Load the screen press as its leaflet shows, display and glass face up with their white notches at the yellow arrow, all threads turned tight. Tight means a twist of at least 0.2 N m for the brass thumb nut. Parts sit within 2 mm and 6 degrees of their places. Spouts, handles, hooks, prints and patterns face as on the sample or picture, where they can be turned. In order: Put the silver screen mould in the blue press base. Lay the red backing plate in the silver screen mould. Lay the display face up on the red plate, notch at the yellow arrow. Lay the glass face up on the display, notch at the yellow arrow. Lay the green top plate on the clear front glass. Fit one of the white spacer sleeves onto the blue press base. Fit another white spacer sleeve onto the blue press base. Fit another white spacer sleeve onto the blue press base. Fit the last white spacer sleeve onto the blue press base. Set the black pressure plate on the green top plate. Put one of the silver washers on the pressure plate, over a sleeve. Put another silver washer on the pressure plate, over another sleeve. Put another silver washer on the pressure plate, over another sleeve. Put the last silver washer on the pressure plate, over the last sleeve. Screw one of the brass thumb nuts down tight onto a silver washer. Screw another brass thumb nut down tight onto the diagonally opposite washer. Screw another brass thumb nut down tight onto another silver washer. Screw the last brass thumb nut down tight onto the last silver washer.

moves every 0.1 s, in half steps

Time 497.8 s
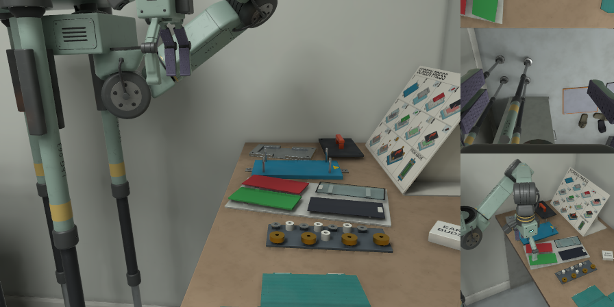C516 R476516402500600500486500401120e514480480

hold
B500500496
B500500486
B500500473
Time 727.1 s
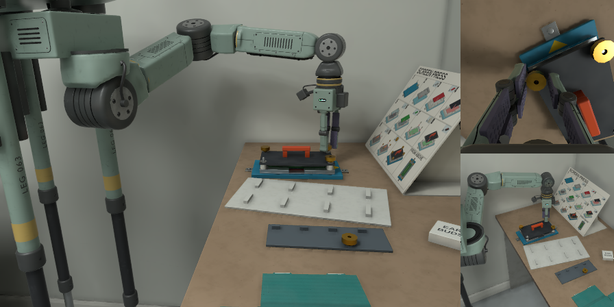C516 R563570489500600500444500417025e477501515

R500500500500526500500
R500500500500550500500
R500500500500578500500
R500500500500600500492
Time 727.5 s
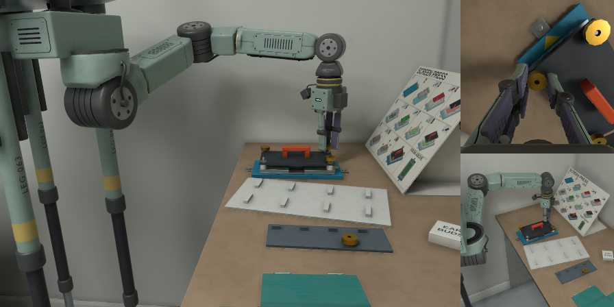C516 R563570489500600500424500436023e477503516

R500500500500608500500
R500500500500612500500
R500500500500610500500
R500500500500612500500
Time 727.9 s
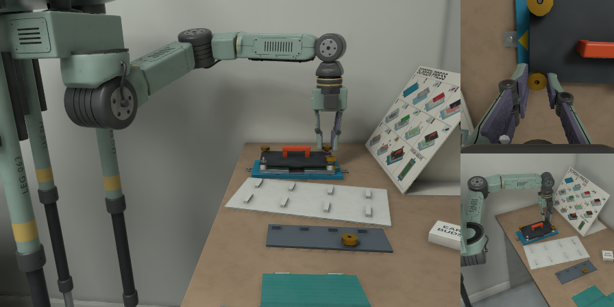C516 R563570489500600500401500511023e477507517

R500500500500610500500
R500500500498612501500e502526506
R500500500498610501500
R500500500500610500500
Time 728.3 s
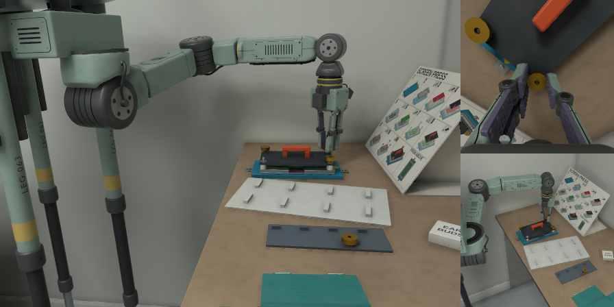C516 R563570489500600500451500587023e478512518

R500500500500610500500
R500500500500612500500
R501500502500610500500
R501500502500610500500
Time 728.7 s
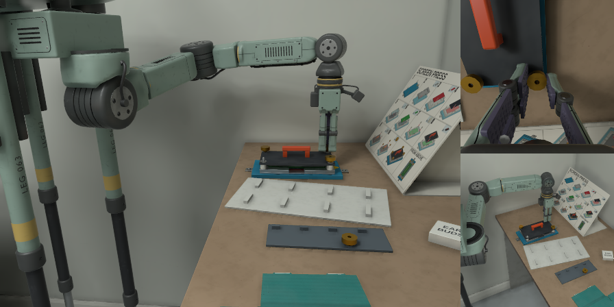C516 R563570489500600500521500598023e478515519

R501500502500610500500
R501500502500610500500
R501500502500612500500
R501500502500612500500
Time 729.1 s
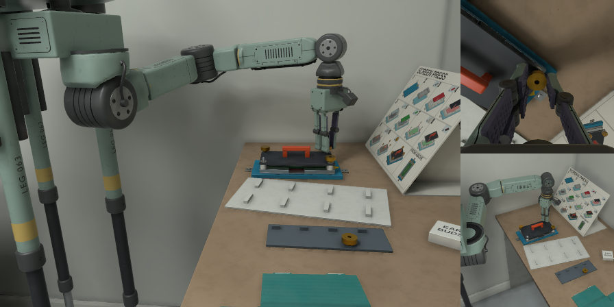C516 R563570489500600500592500540023e478517519

R503500501500608500500
R503500501500610500500
R503500501500610500500
R501500502500612500500
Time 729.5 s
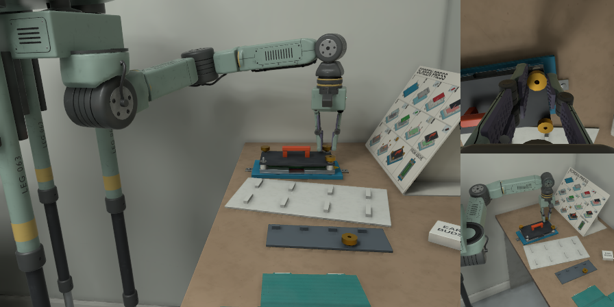C516 R563570489500600500592500461023e479519519

R501500502500612500500
R503500501500604500500
R502500499500578500500
R502500499500552500500
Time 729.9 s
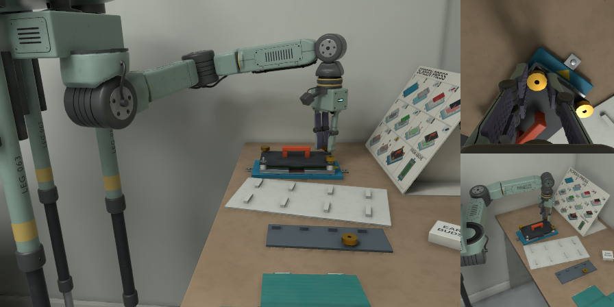C516 R563570489500600500542500409023e479520519

R502500499500540500500
R502500499500538500500
R502500499500538500500e500508500
R502500499500538500500
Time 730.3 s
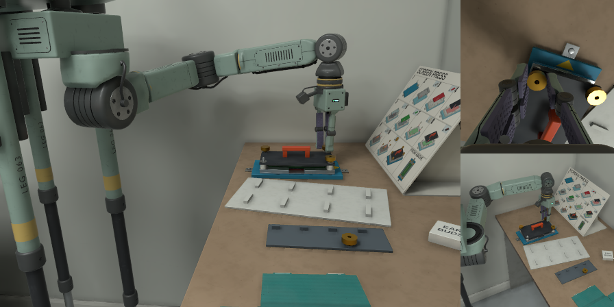C516 R563570489500600500516500401023e479521519

R502500499500544500500
R502500499500550500510
R502500499500534500509
hold
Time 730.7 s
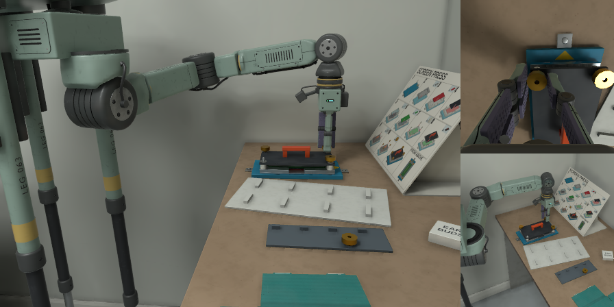C516 R563570489500600500482500402028e479522519

R500500500
R500500500500496500500
R500500500500474500500
R500500500500448500500
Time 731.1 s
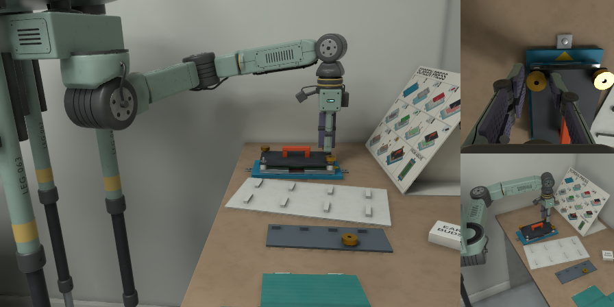C516 R563570489499600500489500401032e479522519

R500500500500420500500
R500500500500400500500
R501500502500390500500
R501500502500388500500
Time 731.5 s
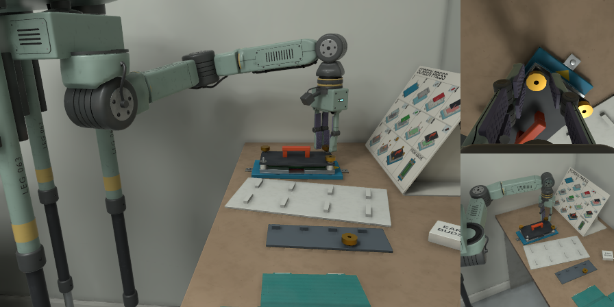C516 R563570489500600500546500411032e479520519

R500500500500390500500e500498500
R500500500500388500500
R501500502500390500500
R501500502500390500500
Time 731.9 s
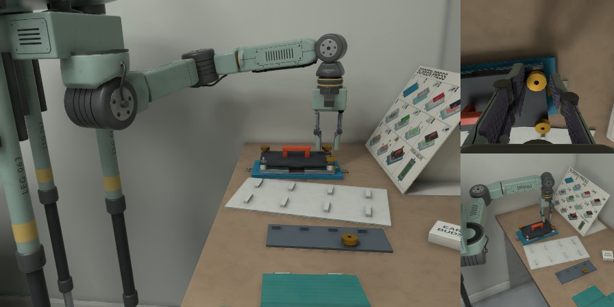C516 R563570489500600500599500485032e479519519

R500500500500390500500
R500500500500388500500
R498500501500388500500
R498500501500390500500
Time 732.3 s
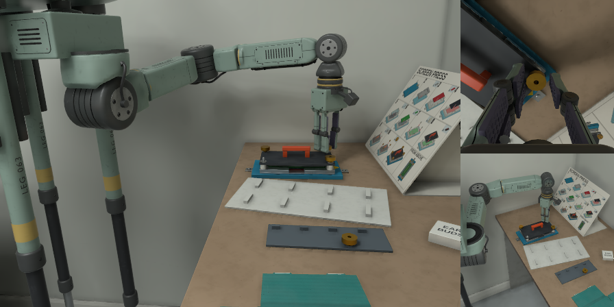C516 R563570489500600500578500563032e478517519

R500498500500390500500
R500500500501390502500
R498500501501388502500e497492499
R500500500500388500500
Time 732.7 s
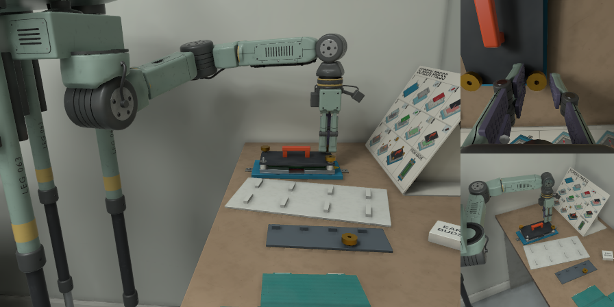C516 R563570489499600500505500600032e478514519

R500500500500390500500
R498500501500392500500
R498500501500392500500
R500500500500390500500
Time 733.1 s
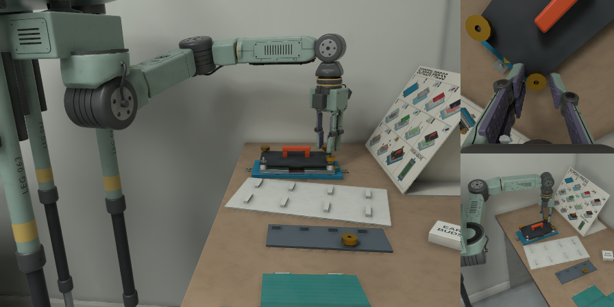C516 R563570489500600500431500572032e477511518

R499500498500388500500
R499500498500388500500
R500498500500390500500
R500500500500392500500
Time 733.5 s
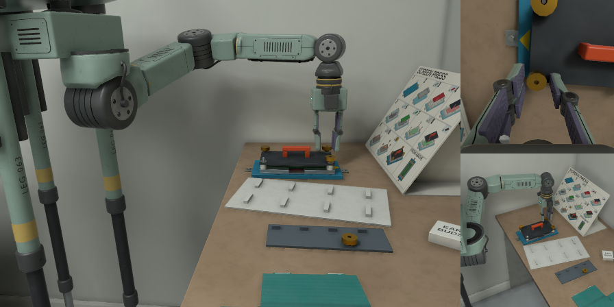C516 R563570489500600500400500495032e477506517

R502500499500392500500e501486494
R499500498500394500500
R499500498500414500500
R500498500500436500500
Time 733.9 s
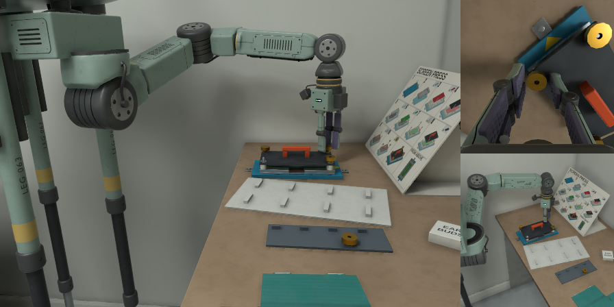C516 R563570489500600500431500428032e477503516

R500500500500464500500
R500500500500488500500
hold
hold
R502500499500502500486
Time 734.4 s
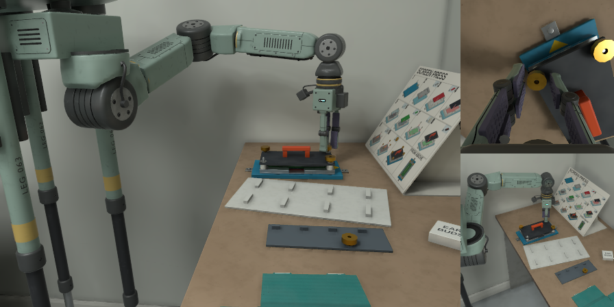C516 R563570489500600500444500417032e477502516

R502500499500506500500
R500500500500526500500
R498500501500550500500
R498500501500578500500
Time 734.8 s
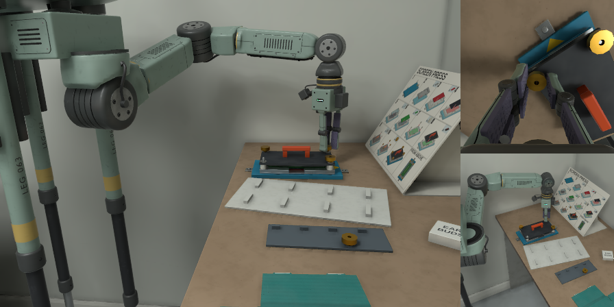C516 R563570489500600500432500426024e477503516

R499500503500600500500
R499500503500608500500
R499500503500610500492
R501500502500612500500
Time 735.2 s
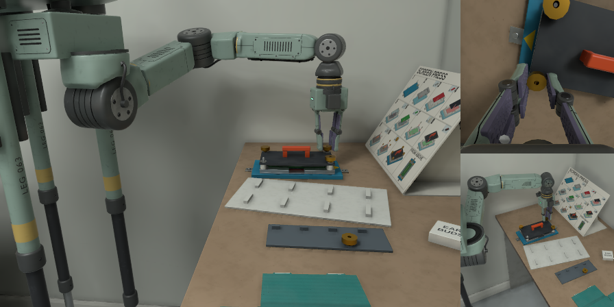C516 R563570489500600500400500503024e477507517

R501500502500608500500
R501500502500608500500
R501500502500612500500e503524505
R501500502500610500500
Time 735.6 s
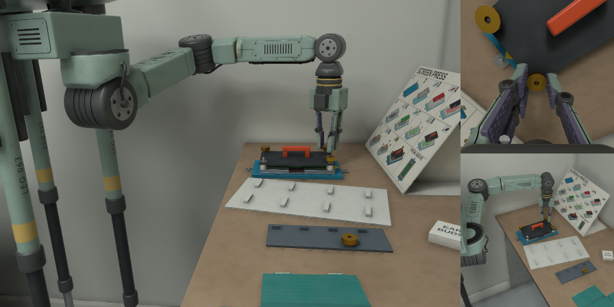C516 R563570489500600500427500568023e477511518

R503500501500610500500
R503500501500610500500
R503500501500610500500
R503500501499612498500
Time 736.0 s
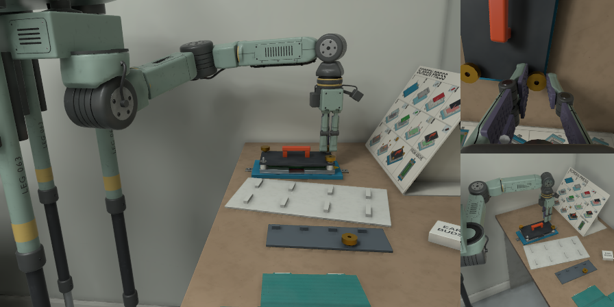C516 R563570489499600500512500599023e478515519

R503500501499610498500
R503500501499610498500
R502500499500610500500
R502500499500610500500
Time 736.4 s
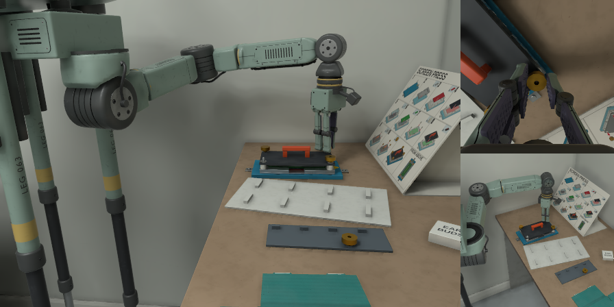C516 R563570489500600500581500559023e478517519

R502500499500612500500
R502500499500612500500
R502500499500612500500
R502500499500610500500
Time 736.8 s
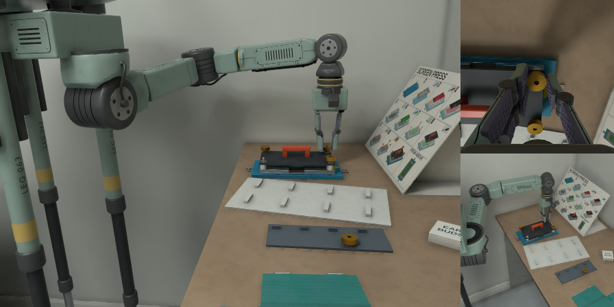C516 R563570489500600500598500479023e479519519

R501500497498610501500
R499500498498610501500
R499500498500604500500
R500500500500578500500
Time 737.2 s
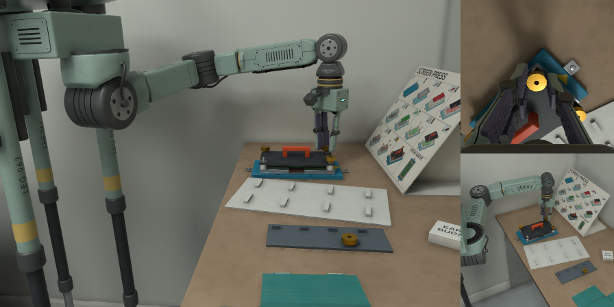C516 R563570489500600500551500414023e479521519

R500500500500550500500
R500500500500540500500
R500500500500536500500
R500500500500536500500
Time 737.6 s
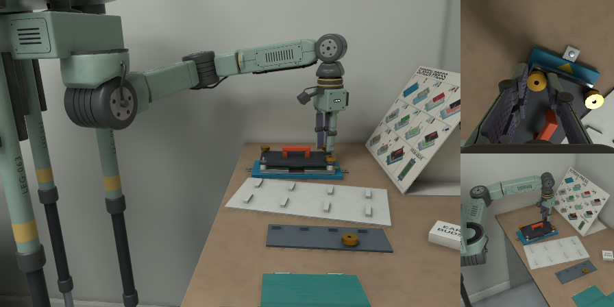C516 R563570489500600500519500402023e479521519

R500500500500538500500
R500500500500546500500
R498500501500552500510
R498500501500534500509
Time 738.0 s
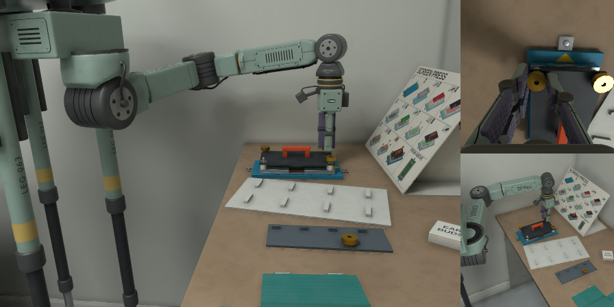C516 R563570489500600500485500401024e479522519

R500500500
R502500499500502500500
R500500500500496500500
R500500500500474500500
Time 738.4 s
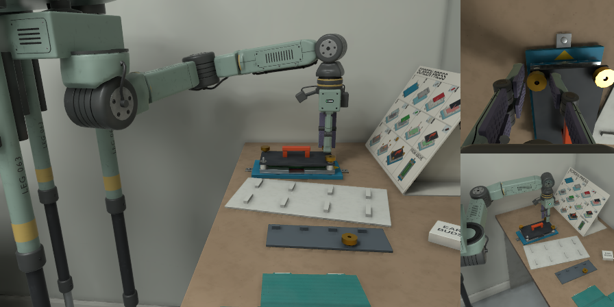C516 R563570489500600500481500402033e479522519

R500500500500448500500
R502500499500422500500e500504500
R500500500500402500500
R500500500500390500500
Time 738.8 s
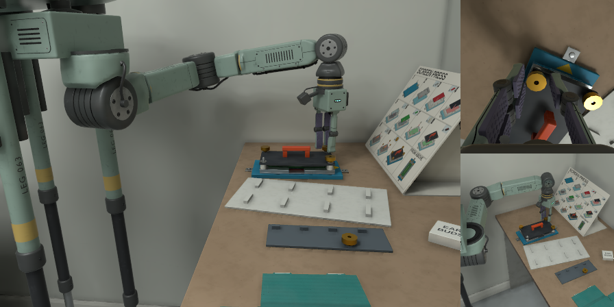C516 R563570489500600500535500406032e479522519

R501500502500388500500
R501500502500390500500
R500500500500388500500
R500500500500390500500
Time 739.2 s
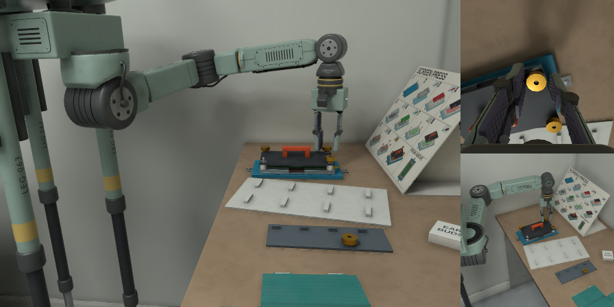C516 R563570489500600500593500464032e479520519

R500500500500390500500
R501500502500388500500
R501500502500392500500
R498500501500388500500
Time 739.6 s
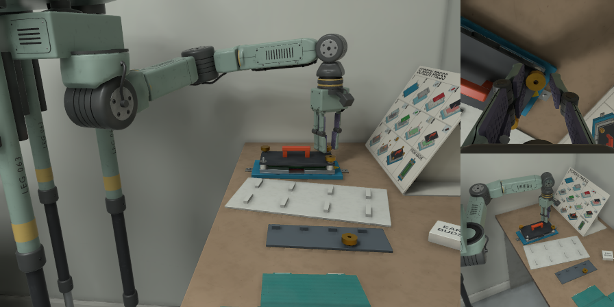C516 R563570489500600500594500535032e479517519

R498500501500390500500
R500500500500392500500
R500500500500390500500e502496499
R498500501500390500500
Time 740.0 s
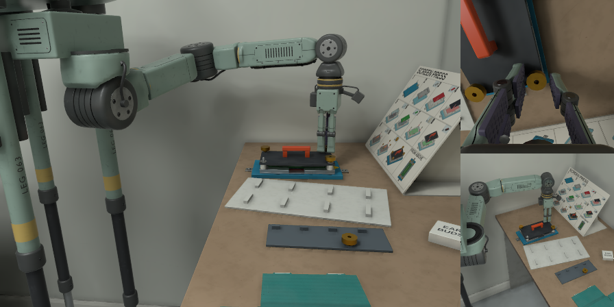C516 R563570489500600500527500596032e478515519

R498500501500390500500
R498500501500388500500
R500500500500390500500
R500500500500388500500
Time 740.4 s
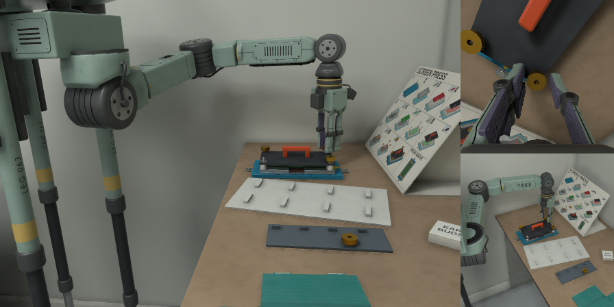C516 R563571489500600500447500585032e477513519

R499500498500388500500
R499498498500388500500
R499500498501390502500
R500500500500390500500
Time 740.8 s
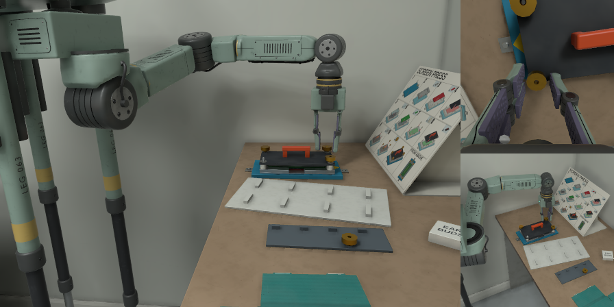C516 R563570489500600500402500518032e477508518

R500500500500390500500
R500500500500390500500e499486496
R502500499500394500500
R500500500500410500500
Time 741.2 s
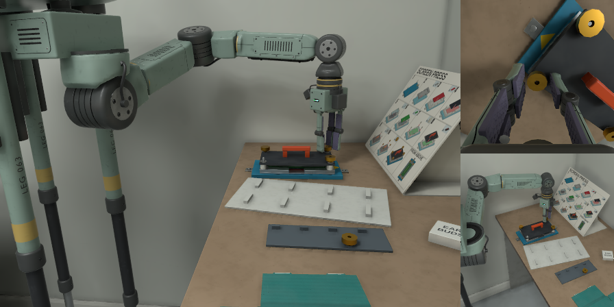C516 R563571489500600500414500448032e477505517

R499498498500432500500
R499500498500464500500
R500500500500488500500
hold
